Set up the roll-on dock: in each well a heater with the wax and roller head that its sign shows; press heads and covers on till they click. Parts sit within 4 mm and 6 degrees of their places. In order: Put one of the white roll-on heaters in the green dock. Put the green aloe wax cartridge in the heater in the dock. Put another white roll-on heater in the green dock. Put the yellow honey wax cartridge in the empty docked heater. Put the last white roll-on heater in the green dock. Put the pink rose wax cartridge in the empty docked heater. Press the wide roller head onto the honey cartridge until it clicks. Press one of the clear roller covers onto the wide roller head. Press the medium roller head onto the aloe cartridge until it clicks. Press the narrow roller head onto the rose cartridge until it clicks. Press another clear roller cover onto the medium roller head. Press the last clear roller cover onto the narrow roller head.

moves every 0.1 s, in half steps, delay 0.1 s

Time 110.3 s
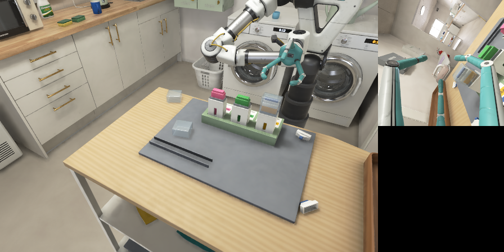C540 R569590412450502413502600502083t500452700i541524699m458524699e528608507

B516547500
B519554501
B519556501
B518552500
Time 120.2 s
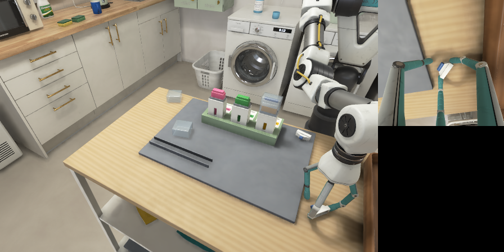C540 R584651333500600500532500405053t500468700i529516699m470516700e601598421

R505500493t500502500i495500500m506500499
R505500493t500505500i499501500m502501500
R507500491t500505500i500501500m501500500
R507502489t500505500
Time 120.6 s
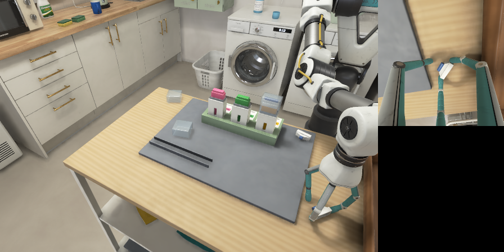C540 R584651332500600500533500405052t500471700i530516699m470516699e602596420

R507502487t500505500m501501500
R507502485t500502500i496500500m504500500
R507502485t500510497i485493497m515493497
R509502485t500517494i475487493m525487493
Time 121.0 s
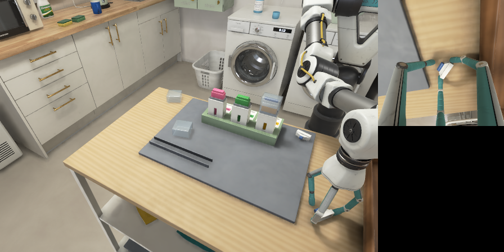C540 R585651330500600500533500405049t500475699i531516699m470515699e602594418

R509500487t500519493i471486491m529486491
R505492493t500511496
R504480496i472490492
R504464500m529491491
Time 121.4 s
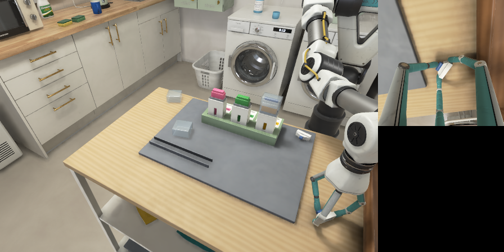C540 R586651327500600500533500405037t500486695i529511698m472510698e604591417

R504452500i471490491
R502458502e489482495
R502474502e490486497
hold
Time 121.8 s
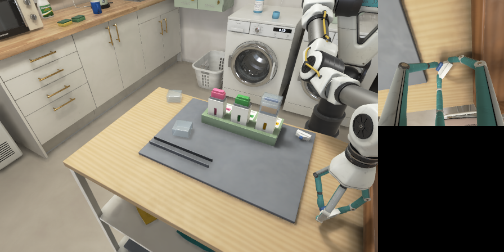C540 R586645327500600500533500405037t500486695i529511698m472510698e602589416

Rm530491491
Rt500508498
hold
R502488500498500500500i470491492
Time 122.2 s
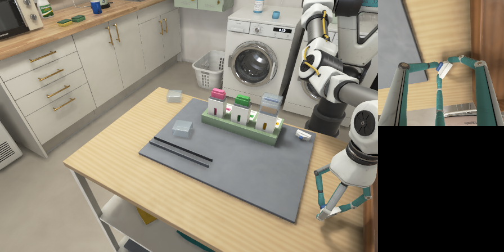C540 R586644327500600500533500405037t500486696i529511698m472510698e602589416

R497466494494496503500m530491491
R493438489491490507500i470491491
R486408481483480514500
R478386478476472520500m530492491
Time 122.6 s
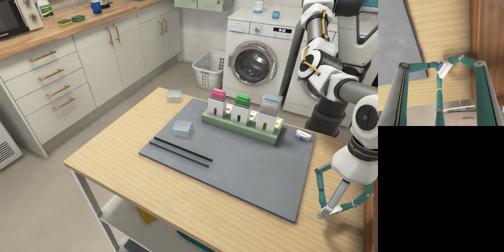C540 R584638326498600497536497407037t500486696i529511698m472510699e600588416

R468366479468462527500
R459360488461454534500
R454370504458446542500i469492491
R450390525456442546500
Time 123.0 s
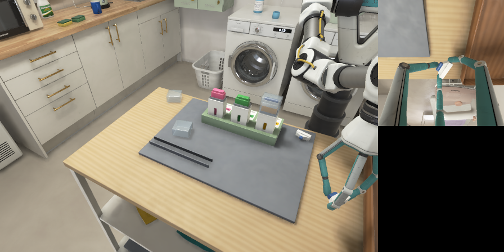C540 R578617321486596476556488418037t500486696i529511698m472511699e592591420

R448414545456440550500
R445436561459438554500t500507498m531492491
R445456577461440558500
R446472589466442561500
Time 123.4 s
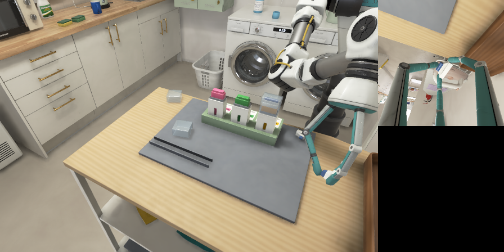C540 R567602326473580446584492446037t500486696i529512699m472511699e576604438

R445484599468444565500
R444492610470446569500
R441498618472450571500
R439502624475454575500
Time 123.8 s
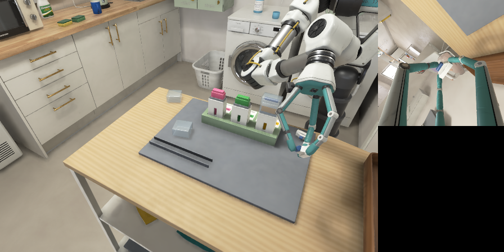C540 R556598341468556423595519474037t500486696i529512699m472511699e559615470

R438502630477458578500i469492491
R438502634481462582500m531493491
R439498640486468586500
R447496640492472583500
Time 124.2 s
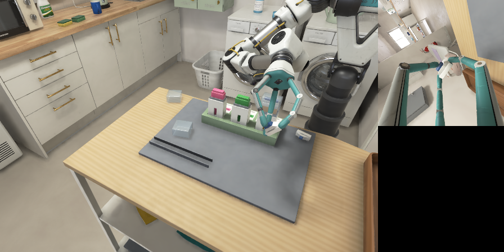C540 R544597362468531410582557491037t500487696i529512699m472511699e549611512

R458492632497480577500i469493491
R471490621500486570500t500506498
R484488608506492562500
R497488599509498553500m531493491
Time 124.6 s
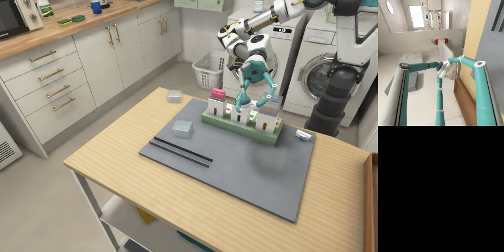C540 R536595384468515406550586497037t500487696i529512699m472511699e550597543

R506486592512504547500
R514486589514508543500e528442586
R526492590518512541500e539464579
R537500593519516536500e545472574
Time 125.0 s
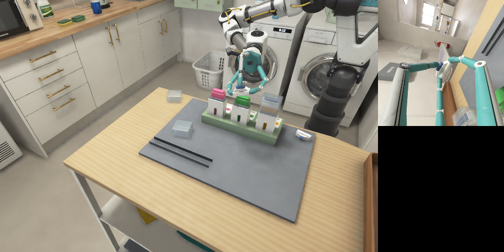C540 R536593400463513408525597503037t500487696i529512699m472511699e553586557

R542518588521518532500e540474563
R541544571516516525500i468493491e536492547
R532564547511512515500e537518531
R521572526507508507500t500505499m531494491
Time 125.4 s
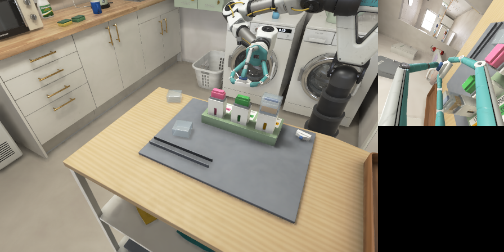C540 R542598415453515413508599513037t500487696i529512699m472511699e558583565

R511558511
R506536503
R506516499
hold
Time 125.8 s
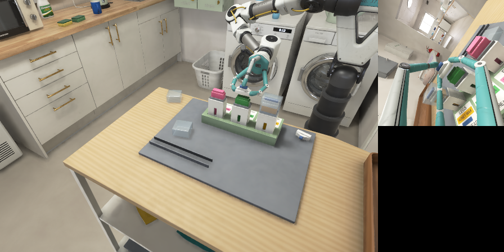C540 R543607417450516415506599514037t500486696i529512699m472511699e562588566

hold
Rm532494490
hold
Ri468494490
R504498496
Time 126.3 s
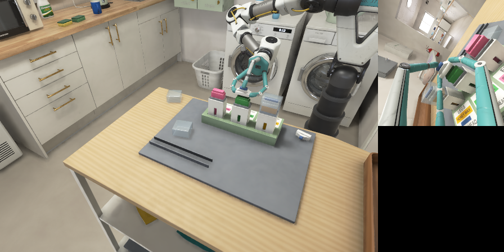C540 R543607417450516415506599515037t500487696i529512699m472512699e562589566

R503498494
hold
Rt500504499
hold
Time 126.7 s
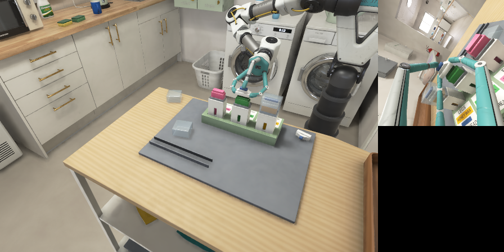C540 R543607417450516415506599515037t500487696i529513699m472512699e562589565

hold
R506500499498500502500
R506504501496498502500
R506508501494498503500
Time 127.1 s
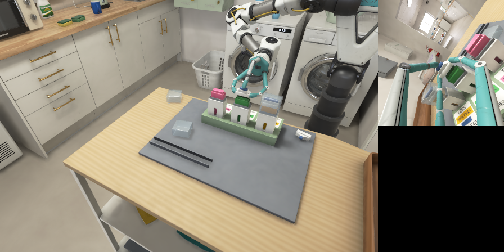C540 R543608417450515414506599514037t500486696i529513699m472512699e563590566

R506510501
R504508500
R504508500498500502500
hold
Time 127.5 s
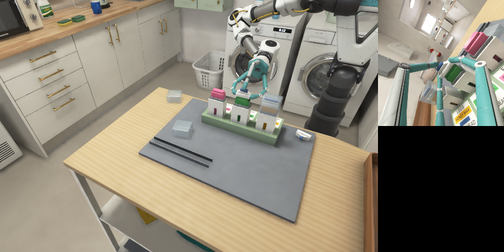C540 R544609417451513414505599512037t500486696i529513699m472512699e565592567

R504504500
Rm533495491
R504502498t500504499
hold
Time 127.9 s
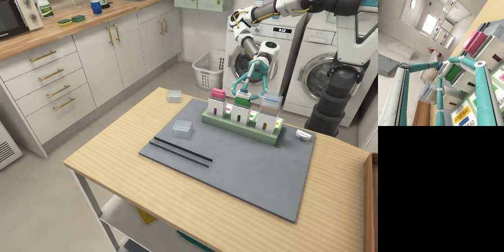C540 R544610417451512414504599511037t500486696i529512699m472512699e567594567

hold
Rm532495490
hold
R502502500
R502506500498500502500
R504510500496500502500
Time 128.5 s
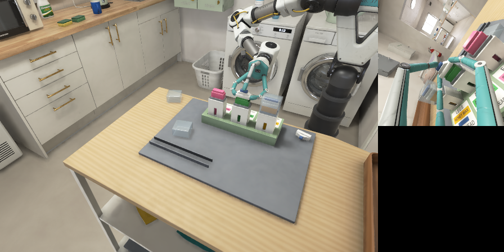C540 R544610417451512414504599511037t500486697i529512698m472511699e567594567

R504514500494500503500
R504516500494500503500
R504518500494500503500
R502518502496500502500
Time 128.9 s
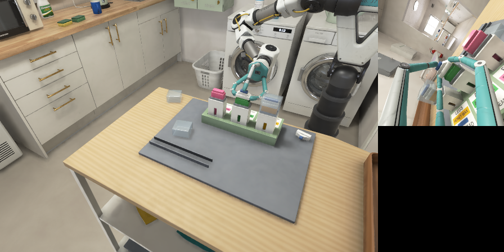C540 R544611417450508413502600508038t500484697i529510698m472510698e572599568

Rm532496491
R502514500i467498491
Ri467498491
hold
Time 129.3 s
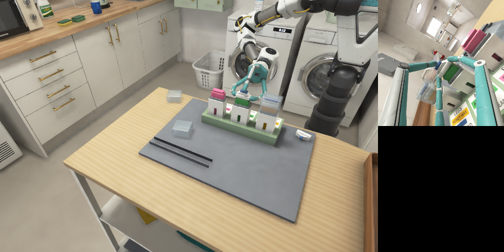C540 R544612417450505413500600506038t500482698i529508698m472508698e574601568

Rt500508497
Ri467499491
R504514500m531498491
R504518500
R504522500
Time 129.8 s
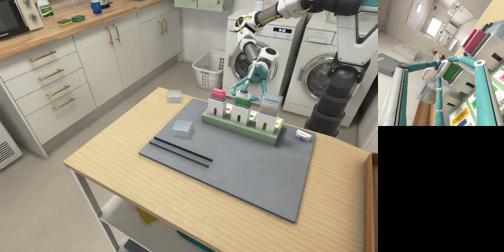C540 R544612417450505413500600506039t500482697i529508698m472508698e574601568

R502526500m532498491
R502528500
R502530500t500515495i472494493m527493493
Rm527495493
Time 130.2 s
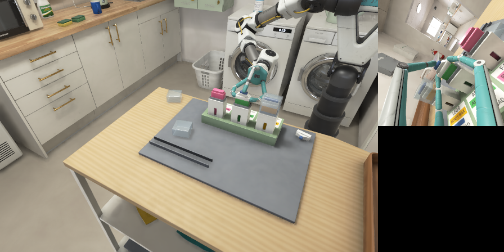C540 R544614417450505413500600505039t500480698i529506698m472505697e575602568

Rm527496493
hold
hold
R504508500t500509497i486498497m514498497
R504500500t500501500i500500501m500500501
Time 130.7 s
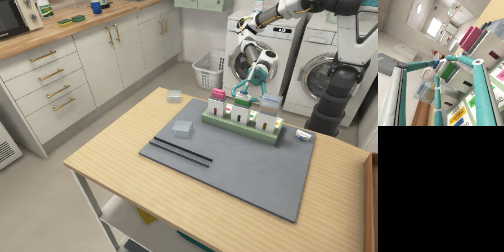C540 R544614417450505413500600505041t500477698i529503698m472502697e576603568

R502494500t500499500i501501500m499501500
R502486500t500499500i501502500m499502500
R502480498t500499500i501502500m499502500
R504478498t500498500i502502500m499502500
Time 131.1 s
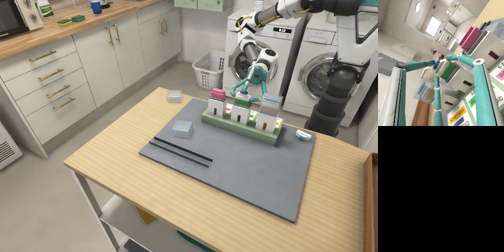C540 R544613418450506413501600507045t500475698i531504698m470504698e574601569

Rt500489501i505508501m495509501
Rt500485501i506513501m493514501
Ri503512501m495513501
R502496500t500494501i501508501m498508501
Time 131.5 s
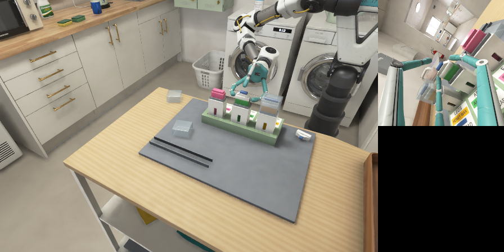C540 R544612417450506413501600507063t500463699i536514699m465514699e573600568

hold
Rt500499500i500502500
Rm501501500
R504498498i499501500
R506484501
R509460507
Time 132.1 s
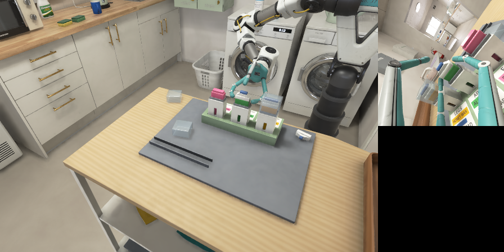C540 R544611418450506413501600507069t500459699i536520699m464520700e573599569

R508432499498496502500t500498500i501501500m499501500
R500410476498492502500
R489410445496490502500e409436454
R479426420498490502500
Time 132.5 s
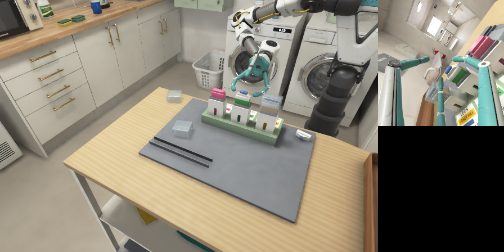C540 R544600416453505412500600506071t500458699i536521700m464521700e564591566

R471446406498490502500e422486421
R466460397498488502500e456538420
R470468390498488502500e480578413
R471472382500486500500e487588401
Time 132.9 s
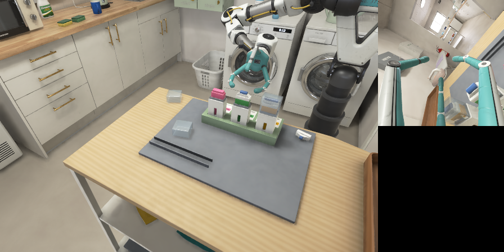C540 R539592401458504409499600505072t500457699i536521700m463521700e553594552

R480474371505486493500e477574384
R489474362511484487500e470554366
R514476366522482476500e455518360
R539482382535480465500e447488356
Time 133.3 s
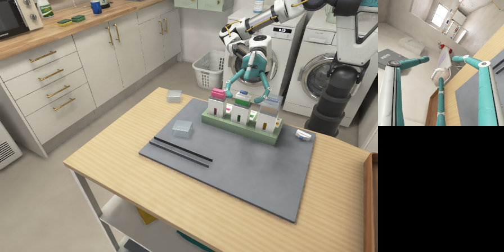C540 R536588379466508406503600508072t500457699i536521700m463521700e549605530

R570486405548480455500e443462357
R598494433559482448500e442440355
R619500457567484446500e450426352
R633506480575486445500e462420347
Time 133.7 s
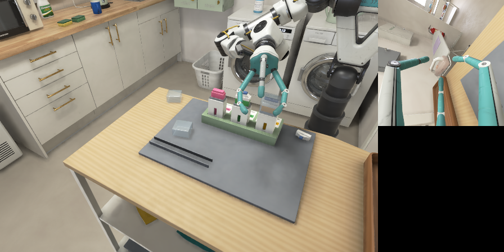C540 R544588364479534408523593529072t500457699i536521700m463521700e542601511

R637516501578490449500
R637532525578498457500
R631550548575508467500
R619568569570516479500
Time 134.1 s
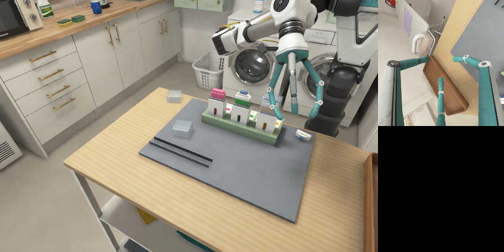C540 R567594364500572430544562564072t500457699i536521700m463521700e538589486

R604582583561522490500e507472441
R591590592552526499500e491450473
R581596597543528506500e483440490
R571598598537530509500e485438489
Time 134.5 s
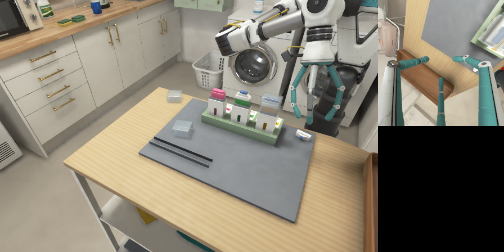C540 R586608378501592461557532576072t500457699i536521700m463521700e539584473

R563598593531528511500e489450487
R552590580523524512500e497468484
R542582564517518510500e503482484
R530572547513514509500e503494488
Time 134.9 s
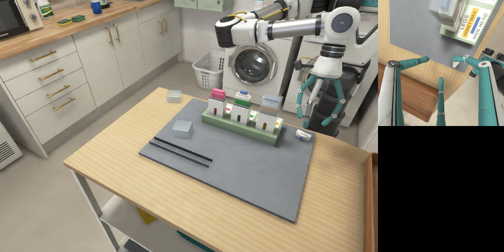C540 R596625395490597479567522571072t500457699i536521700m463521700e537575470

R519556530e504504496
R509534515e500506504
hold
hold
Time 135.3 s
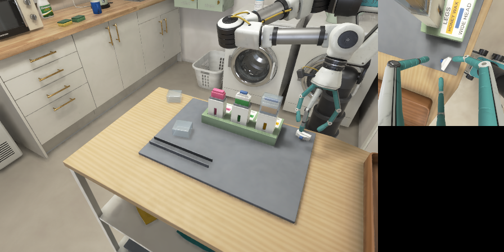C540 R599636402485598485570521568072t500457699i536521700m463521700e538575468

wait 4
R502498502
hold
hold
hold
R500520498
